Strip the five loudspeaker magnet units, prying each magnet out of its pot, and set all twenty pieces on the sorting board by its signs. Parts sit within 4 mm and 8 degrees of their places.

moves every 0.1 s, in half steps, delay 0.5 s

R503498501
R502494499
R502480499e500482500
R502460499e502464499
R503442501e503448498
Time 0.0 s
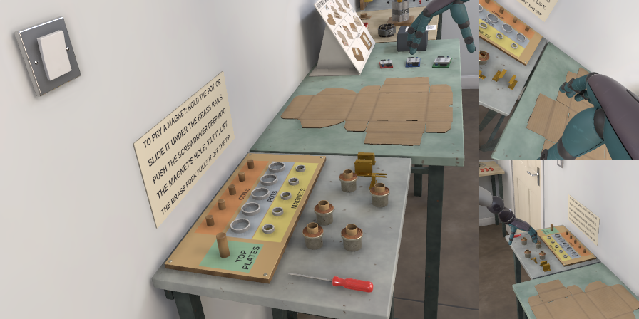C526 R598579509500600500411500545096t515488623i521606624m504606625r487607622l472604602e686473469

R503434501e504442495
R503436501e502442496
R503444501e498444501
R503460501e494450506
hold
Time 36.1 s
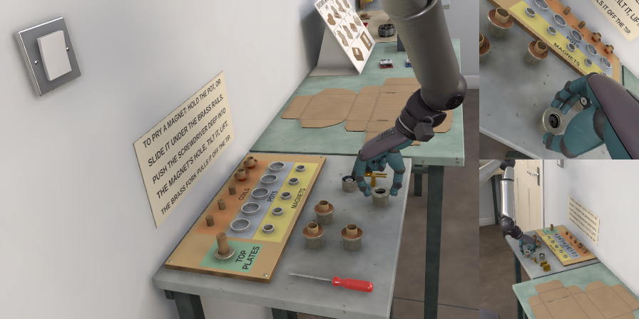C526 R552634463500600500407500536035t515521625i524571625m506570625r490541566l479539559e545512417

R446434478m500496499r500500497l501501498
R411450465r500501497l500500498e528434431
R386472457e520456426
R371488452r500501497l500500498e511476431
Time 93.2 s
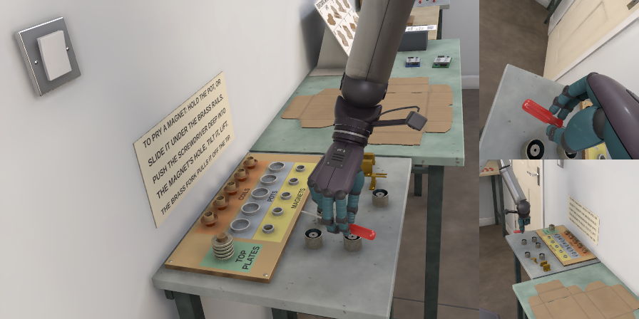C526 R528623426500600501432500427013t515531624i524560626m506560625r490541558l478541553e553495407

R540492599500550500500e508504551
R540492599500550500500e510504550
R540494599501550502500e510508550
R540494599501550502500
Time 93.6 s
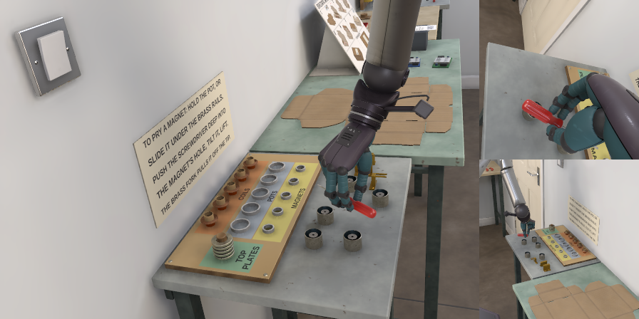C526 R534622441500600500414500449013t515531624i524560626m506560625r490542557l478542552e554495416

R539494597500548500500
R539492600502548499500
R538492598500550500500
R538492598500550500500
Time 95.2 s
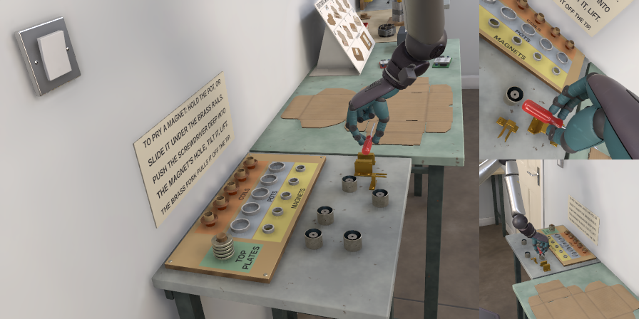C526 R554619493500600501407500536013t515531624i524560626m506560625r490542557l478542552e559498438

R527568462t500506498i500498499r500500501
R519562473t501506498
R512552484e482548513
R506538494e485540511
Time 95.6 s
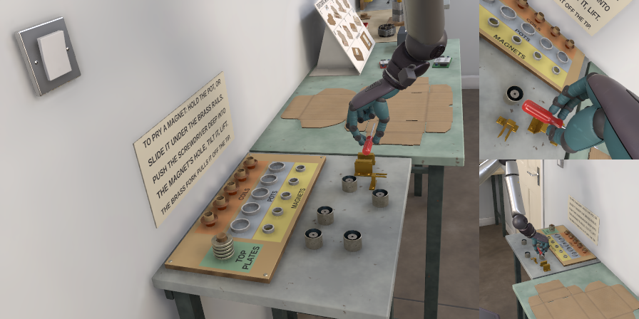C526 R555621492500600501407500536013t514532625i524559625m506560625r490542557l478542552e559499439

R503528498
R502518499
hold
hold
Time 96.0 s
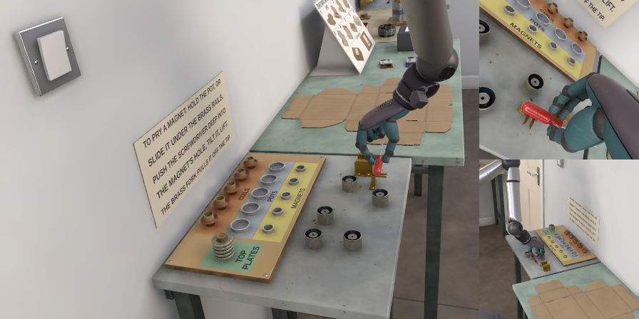C526 R558631487500600500407500536013t514532624i524559625m506560625r490542558l478542552e556507442

hold
R499484498
R498466497497500502500
R490452490489502504500
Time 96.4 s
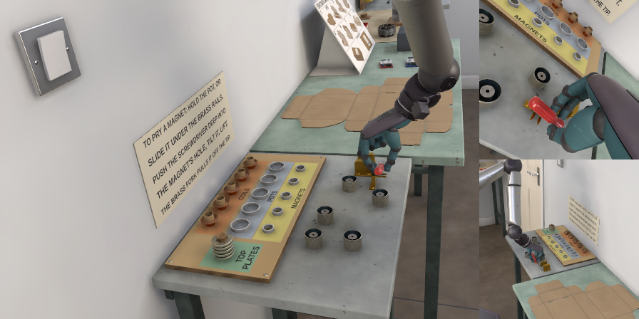C526 R558635487500600501407500536012t514532624i524559625m506559625r490542558l478542552e555510442

R482452480480502509500t501505499l501499501
R471458470468504513500
R462464462461504516500
R457466458457504518500e523478517
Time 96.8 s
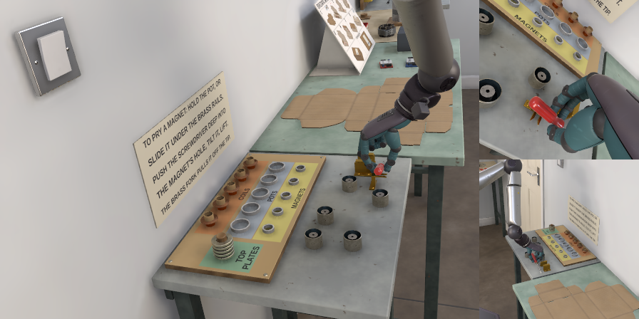C526 R558633487500600500407500536012t514532624i524559625m506559625r490542558l478542552e555509442

R455470461455504519500e520488519
R453486483463504516500
R455504510474502510500
R467514528
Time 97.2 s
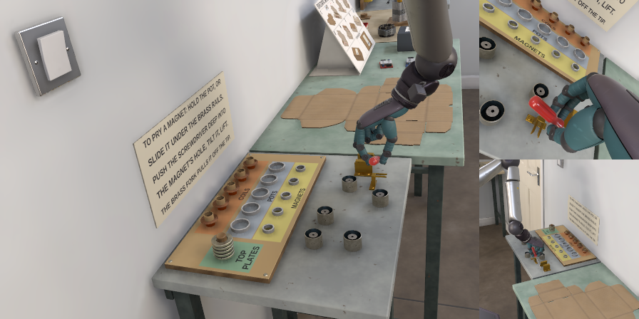C526 R553627482494599486407499538012t515532624i524559625m506559625r490542558l479541553e559502443

R487516533497500502500
R502502531506502499500
R510488526513502495500
R514476529520502491500
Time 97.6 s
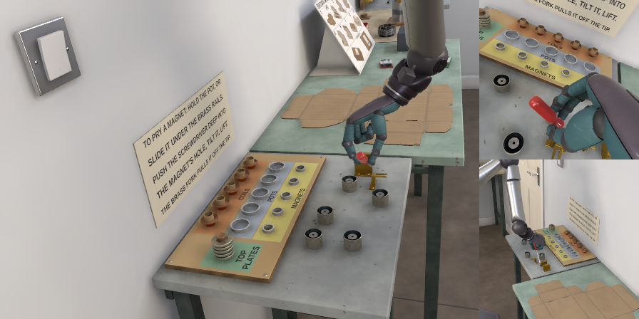C526 R545623478485593466408499539012t515532624i524559625m506559625r490542558l479541553e562502446

R516472532525500491500
R515472535528500489500
R516476537528500489500
R516478537530500488500
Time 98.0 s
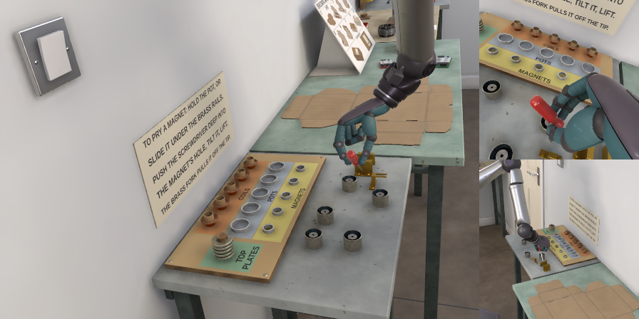C526 R544625483485593466408500540012t515532624i524559625m506559625r490542558l479541553e562504449

R515482535529500486500t498504499i499499500
R514486533529500486500
R512492530527500487500
R514496529520500491500
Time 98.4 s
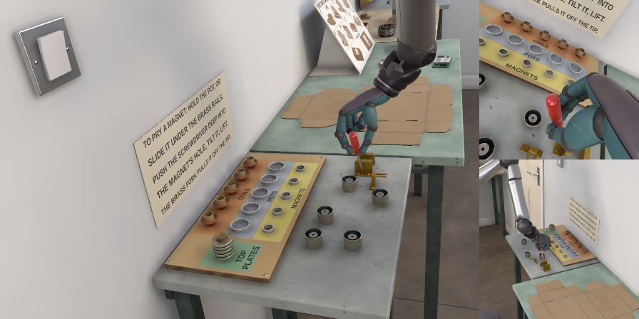C526 R546621489490597480408499540010t516534624i524558625m506559625r490542558l479541553e562499444

R512498525i500499500m501496498e491510496
R511498519
hold
hold
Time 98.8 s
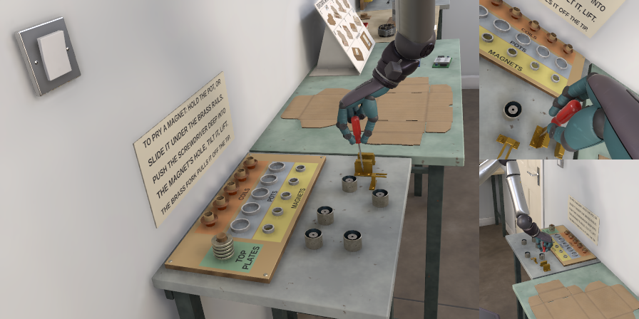C526 R549618495498600495408500540009t515534624i523557625m506560626r490542558l479541553e561497439

Rt498503499m499496499
Rt498502499r500500501l500500501
hold
R500492496t498506498i500498499m500495497
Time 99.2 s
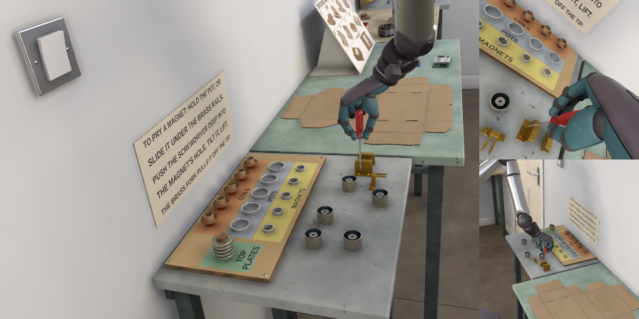C526 R550618498500600500408500540009t516534624i523556625m507559625r490542559l479541553e559498439

R497480486t499509498i500497499m500493497r500501499l500500499
R492460474r500501498l500501498
R487436466t499509497r500501497
R478428450504498502500t499510497i499497499m499493497l500501498
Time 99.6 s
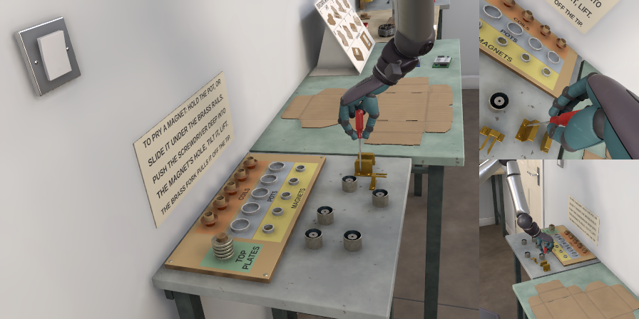C526 R550618499500600500408500540009t516534624i523556625m506559626r490542559l478541554e560498439

R463440431508496502500
R454462420509494504500
R453482421511492503500t500509497r500501499e497476426
R466492441
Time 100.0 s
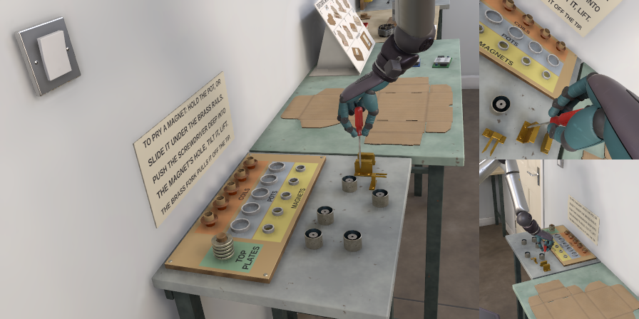C526 R549613496500600500408500540008t515534624i523555624m507559625r490543558l478541552e561494435

R480498465505496501500
hold
hold
hold
